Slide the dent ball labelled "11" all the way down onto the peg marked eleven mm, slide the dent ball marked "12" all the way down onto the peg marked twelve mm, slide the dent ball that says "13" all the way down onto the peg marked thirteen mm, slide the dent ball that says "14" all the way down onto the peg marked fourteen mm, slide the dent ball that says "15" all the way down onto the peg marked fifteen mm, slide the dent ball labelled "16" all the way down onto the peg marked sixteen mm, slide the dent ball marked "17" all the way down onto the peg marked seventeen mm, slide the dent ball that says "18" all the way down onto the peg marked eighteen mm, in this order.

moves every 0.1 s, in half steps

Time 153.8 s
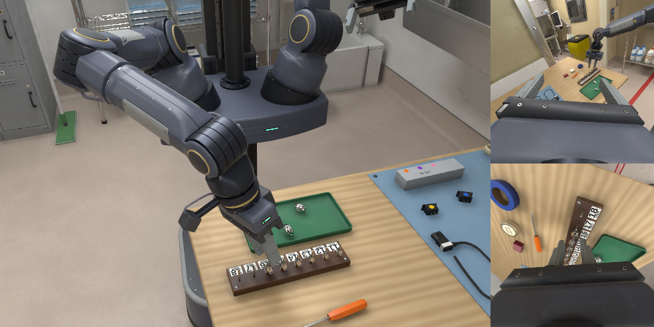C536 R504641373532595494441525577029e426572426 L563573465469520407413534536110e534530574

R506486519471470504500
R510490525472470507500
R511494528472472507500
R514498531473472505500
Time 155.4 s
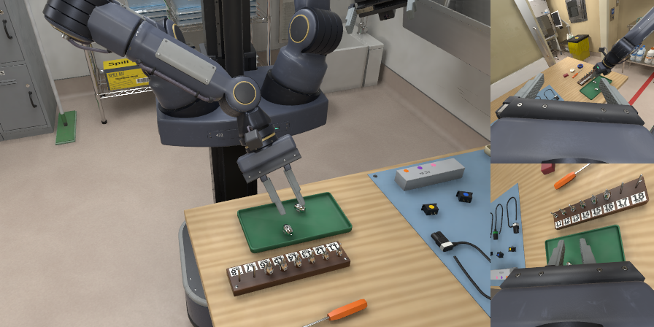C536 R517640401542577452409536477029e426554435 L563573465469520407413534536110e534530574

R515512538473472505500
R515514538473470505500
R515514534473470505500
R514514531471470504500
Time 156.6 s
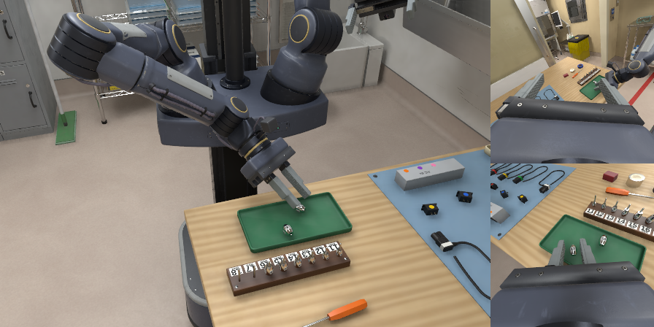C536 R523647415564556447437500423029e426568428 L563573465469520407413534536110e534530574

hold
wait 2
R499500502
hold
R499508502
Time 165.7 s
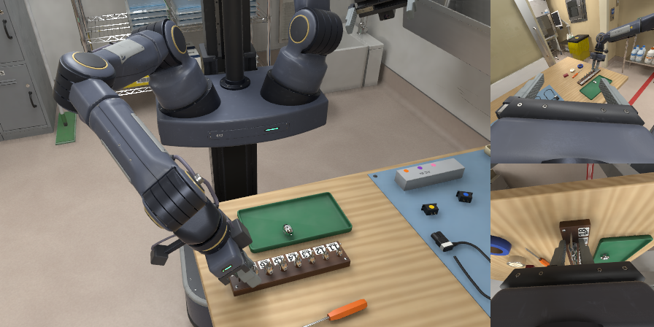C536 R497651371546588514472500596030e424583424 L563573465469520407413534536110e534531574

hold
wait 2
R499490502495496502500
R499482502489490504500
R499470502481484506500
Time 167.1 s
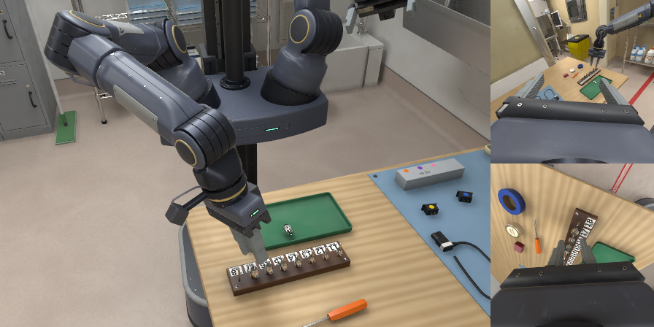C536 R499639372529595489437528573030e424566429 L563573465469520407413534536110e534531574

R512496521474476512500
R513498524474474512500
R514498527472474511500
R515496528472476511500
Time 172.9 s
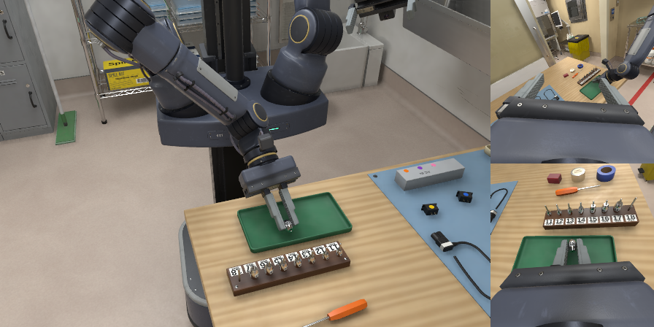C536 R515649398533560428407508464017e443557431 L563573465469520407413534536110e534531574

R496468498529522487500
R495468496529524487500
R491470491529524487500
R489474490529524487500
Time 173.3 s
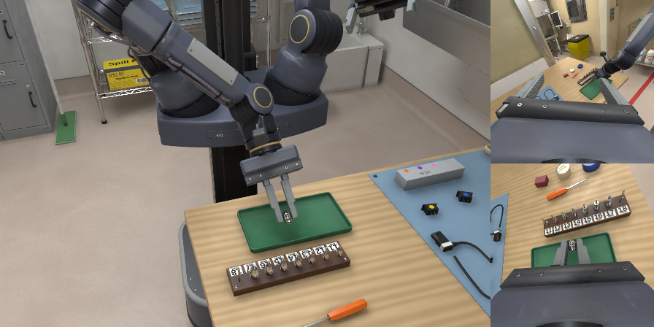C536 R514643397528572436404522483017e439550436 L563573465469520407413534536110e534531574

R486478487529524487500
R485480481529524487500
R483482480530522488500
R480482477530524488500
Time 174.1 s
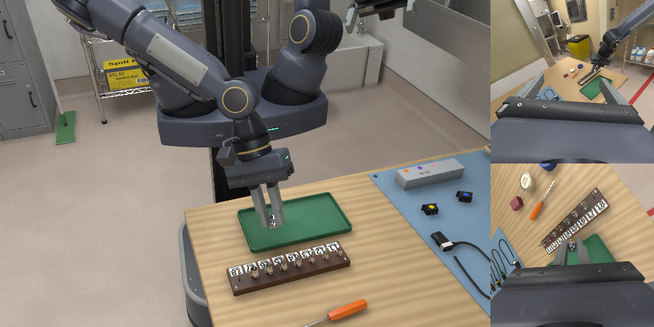C536 R507637387524589461411537528017e429549438 L563573465469520407413534536110e534531574

R474498472529524487500
R474500472529524487500
R476500472528524489500
R476500472529524487500
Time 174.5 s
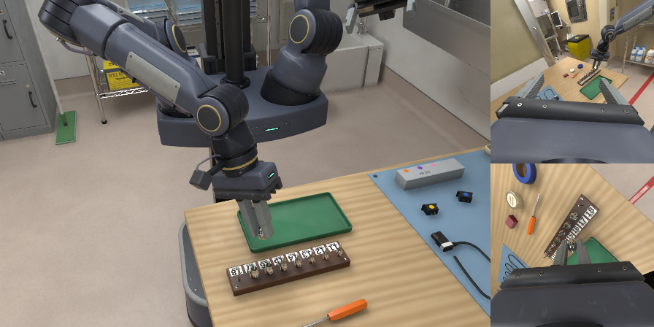C536 R501637381527593476422536551017e423555435 L563573465469520407413534536110e534531574

R476500472529524487500
R476502472529522487500
R479502474528522489500
R480502477528524489500
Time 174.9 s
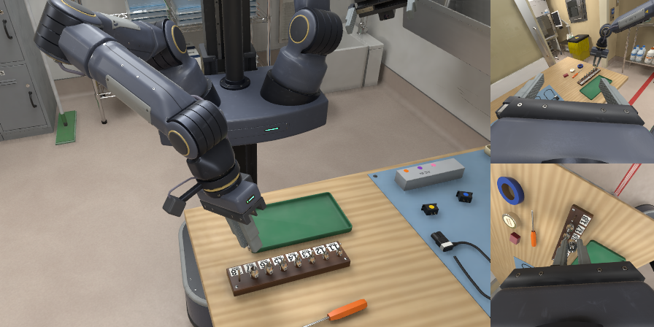C536 R497638375533594490435530569017e420563431 L563573465469520407413534536110e534531574

R480502477528524489500
R479504479529524487500
R485504481529524487500
R486506484529524487500
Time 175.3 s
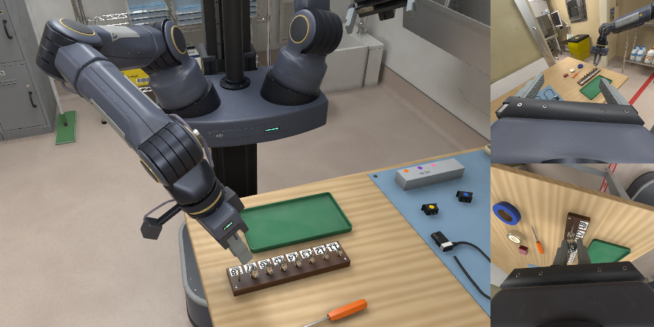C536 R493639371541591503451519585017e419570429 L563573465469520407413534536110e534531574

R488506488529524487500
R489504490528524489500
R494502495526522488500e496540489
R496502498522518491500e494544490
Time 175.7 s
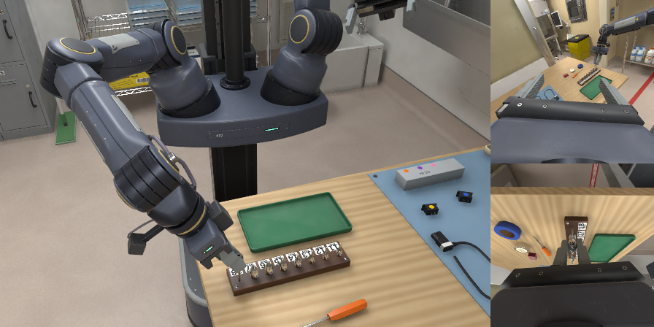C536 R491640369550586513466506594017e419577426 L563573465469520407413534536110e534531574

R498502499517514493500
R500500500511508496500
hold
hold
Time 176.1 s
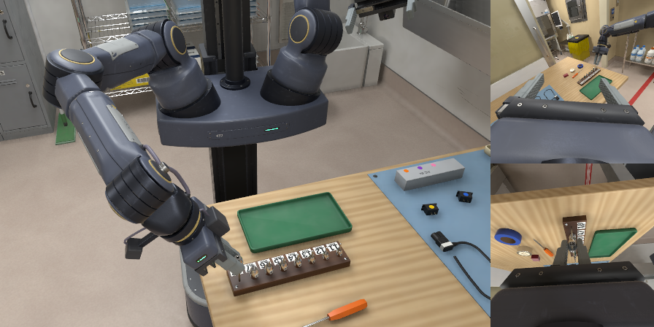C536 R491641369552584516471500596017e419582425 L563573465469520407413534536110e534531574

R499498502
hold
R499500502500502500500
R501504503498502499500
R501508503
R499508502
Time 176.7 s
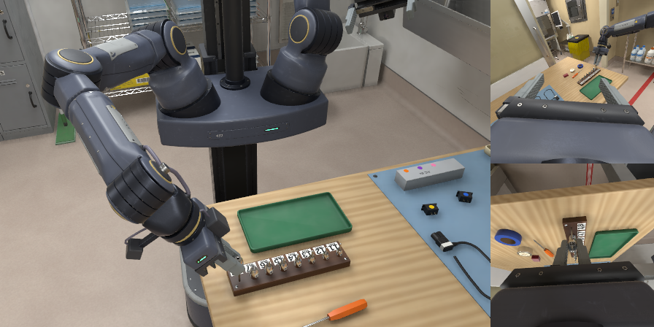C536 R491642369553584515472501596017e418582425 L563573465469520407413534536110e534531574

R499508502
R499508502
R499508502
hold
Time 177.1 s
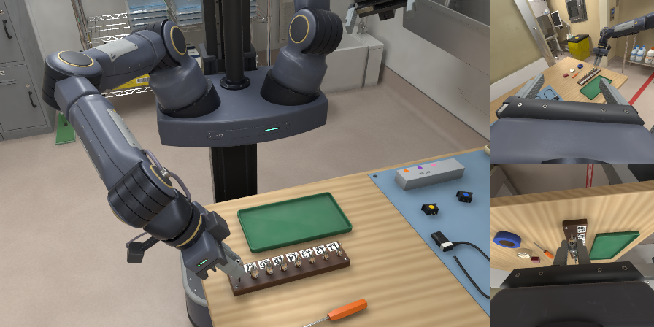C536 R491643369553584515472501596017e418583425 L563573465469520407413534536110e534531574

hold
hold
R499506502
R499516502
R499526502
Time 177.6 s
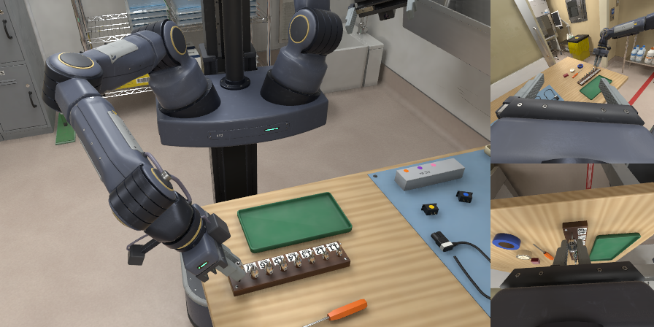C536 R491645369553584515472501596017e418584425 L563573465469520407413534536110e534531574

R499524502
R499520502
R499514502
hold
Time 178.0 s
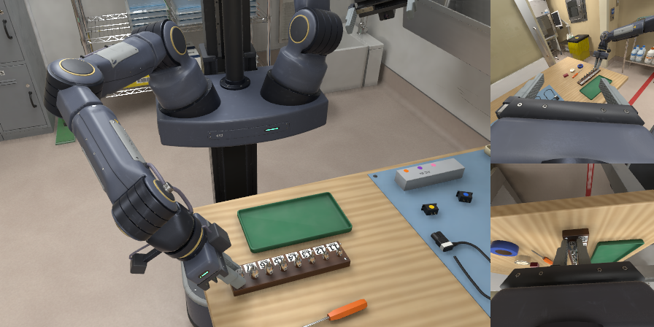C536 R491650369553584515472501596017e418586425 L563573465469520407413534536110e534531574

R499502502
hold
hold
R499502502500500500514
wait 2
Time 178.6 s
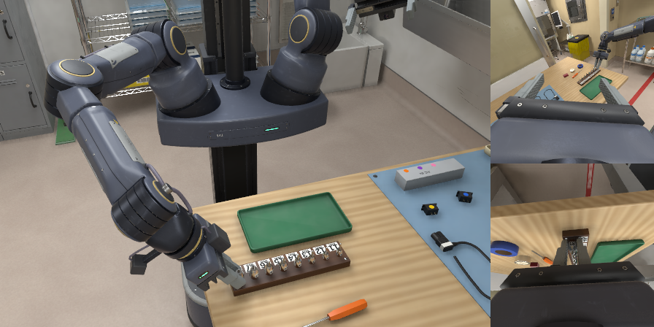C536 R491650369553583515472501596021e418587425 L563573465469520407413534536110e534530574

hold
hold
hold
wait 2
R501482503
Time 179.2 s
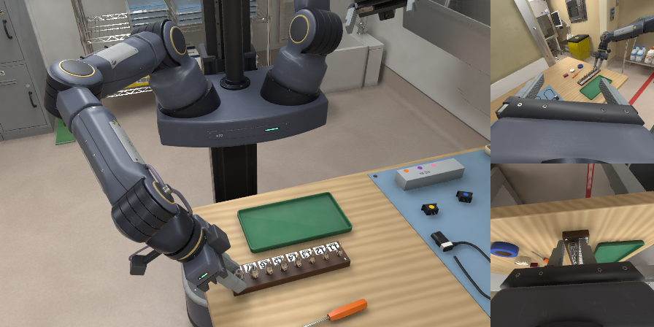C536 R491650369553583515472501596031e418587425 L563573465469520407413534536110e534531574

R501460503
R500430504
R497412512500500500540
R490408531500500500540
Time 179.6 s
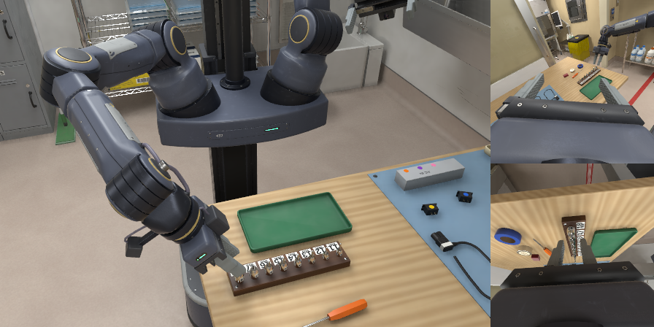C536 R491638370553584515472501596031e417580426 L563573465469520407413534536110e534531574

R483416549500500500540e453456528
R477442565500500500540e439468533
R476468566500500500540
R481486553502500501540
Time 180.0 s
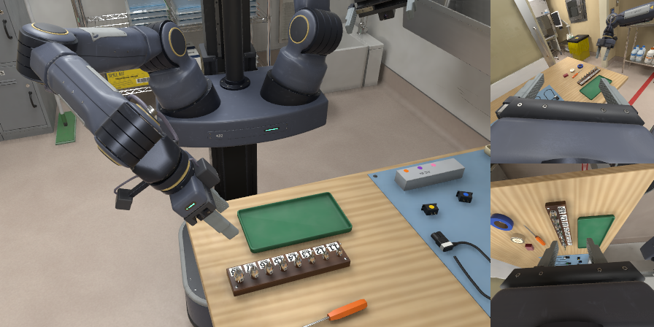C536 R487626381553584514472501596062e406571433 L562573465469520407413534536110e534531574

R489494532503500499540
R497498516501500498539
hold
hold
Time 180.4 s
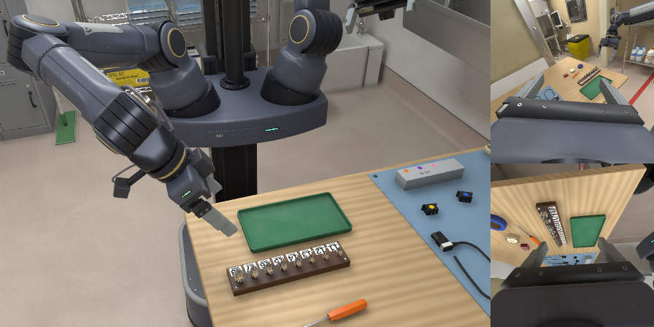C536 R486625385553583515473501596107e403570436 L562573465469520407413534536110e534531574

hold
hold
hold
hold
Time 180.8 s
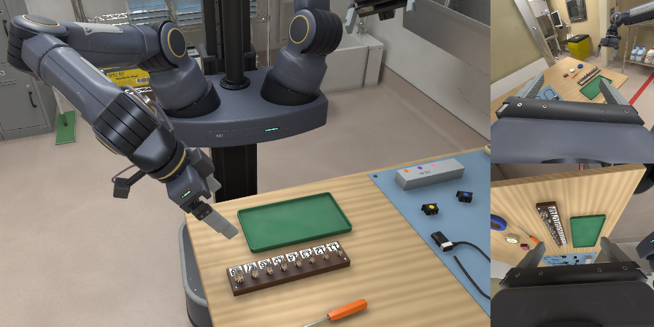C536 R486625385553583515472501596110e403570436 L562573465469520407413534536110e534531574

hold
R501498503
hold
hold
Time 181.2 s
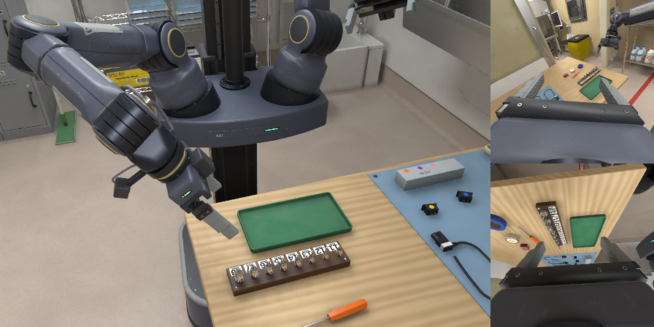C536 R486625385553583515472501596110e403570435 L562573465469520407413534536110e534531574

hold
hold
hold
hold
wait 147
done
